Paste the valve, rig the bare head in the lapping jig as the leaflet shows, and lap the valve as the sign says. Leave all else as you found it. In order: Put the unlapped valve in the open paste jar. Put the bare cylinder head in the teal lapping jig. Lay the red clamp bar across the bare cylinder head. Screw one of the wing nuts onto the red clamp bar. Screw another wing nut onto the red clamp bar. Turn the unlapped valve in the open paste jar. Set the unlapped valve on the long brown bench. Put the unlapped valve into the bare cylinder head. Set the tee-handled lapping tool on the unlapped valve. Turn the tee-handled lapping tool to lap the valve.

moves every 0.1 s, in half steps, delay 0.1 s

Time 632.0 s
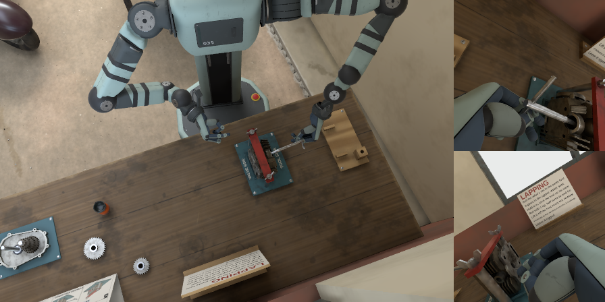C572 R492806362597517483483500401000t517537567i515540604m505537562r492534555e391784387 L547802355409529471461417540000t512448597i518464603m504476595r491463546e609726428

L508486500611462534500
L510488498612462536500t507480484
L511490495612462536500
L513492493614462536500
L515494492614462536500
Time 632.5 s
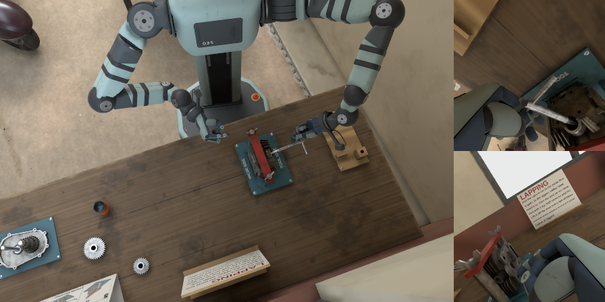C572 R492806362597517483483500401000t517537567i515540604m505537562r492534555e391784387 L546799354409528471489413452000t512448597i518464603m504476595r491463547e601720413

L515496492614462536500
L513494495610464535500
L512496505543484514500
L507498519457512486500t507480485
L505502528406528468500
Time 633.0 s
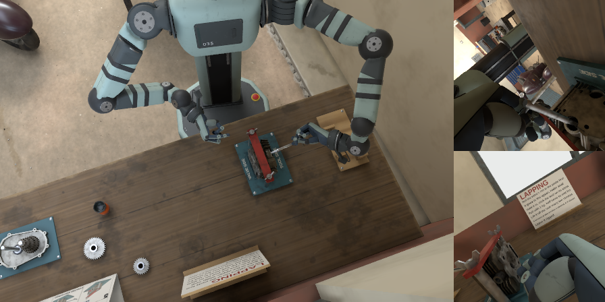C572 R492807362597517483483500401000t517537567i515540604m505537562r492534555e391784387 L546797351409528471524478405000t513448597i518464603m504476595r491463547e598735402

L507508529392532463500
L512514524388534462500e521448567
L515520519388534462500e528474573
L518522514390534461500e533498574
L519524512390532461500e538526577
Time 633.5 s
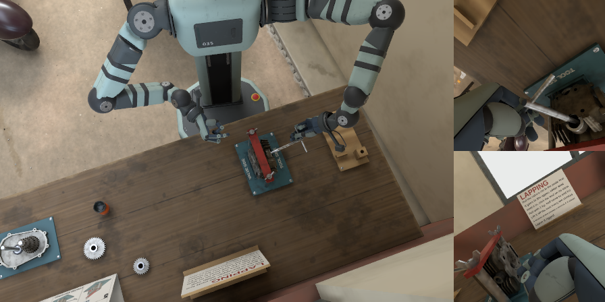C572 R492806362597516484483500401000t517537567i515540604m505537562r492534555e391784387 L546800356409528470481406471000t513448597i518464603m504476595r491463547e604720420

L520524505390532461500e542554580
L521522501392530463500e540580579
L520520497394530464500e533594574
L521518493397528466500e522590556
L522516490399526465500
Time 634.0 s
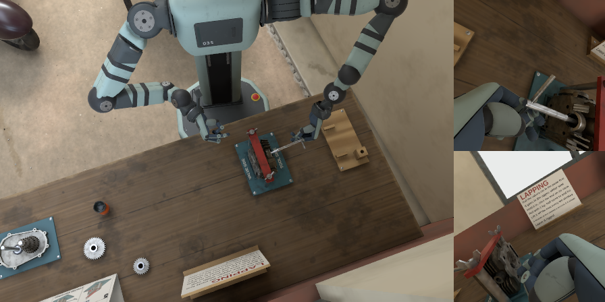C572 R492806362597517483483500401000t517537567i515540604m505537562r492534555e391784387 L547804356409528471460429557000t513448597i518464603m504476595r491463546e612733435

L521510486404524468500
L521506486406526470500
L519498487399528467500
L516492490404526470500
L511490501467506492500
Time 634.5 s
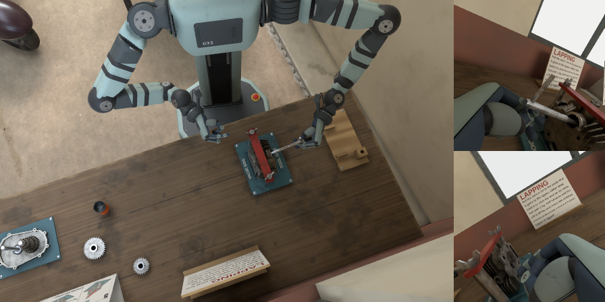C572 R492806362597517483483500401000t517537567i515540604m505537562r492534555e391784387 L549806352409530470472510596000t513448597i518464603m504476595r491463546e611747426

L507490513541484517500
L504488517579472530500
Re501498498 L504490517588470532500t507480484e517460586
L503492514591470533500e509468570
L502492510595468534500e500460527
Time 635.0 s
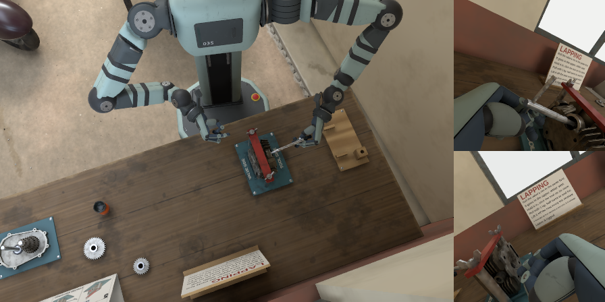C572 R492806363597517483483500401000t517537567i515540604m505537562r492534555e391784387 L549804353409530470464483592000t513448597i518464603m504476595r491463546e613742434

L504490507599468533500e492434483
L506488507603466534500e476414446
L507488504605464534500e466412430
L509486502609462533500e461430427
L508486500611462534500
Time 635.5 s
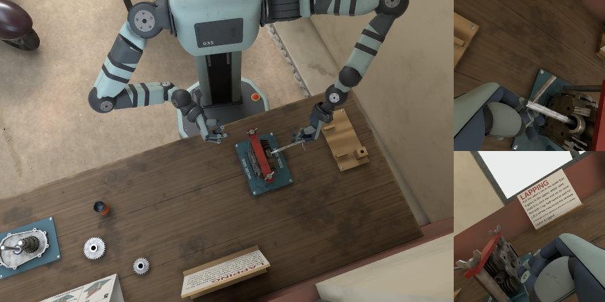C572 R492806362597517483483500401000t517537567i515540604m505537562r492534555e391784387 L547802355409529471465409521000t513448597i518464603m504476595r491463546e607722425

L512488497612462536500
L511490495612462536500
L513492493614462536500
L515494492614462536500
L515496492614462536500
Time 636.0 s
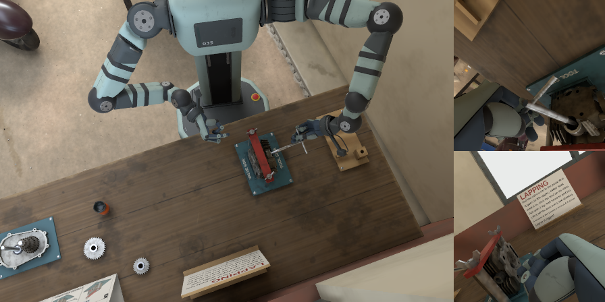C572 R492806362597517483483500401000t517537567i515540604m505537562r492534555e391784387 L546798354409529471497424435000t512448597i518464603m504476595r491463547e600722409

L513496495612464536500
L514498499579474526500
L513500503536486512500
hold
hold
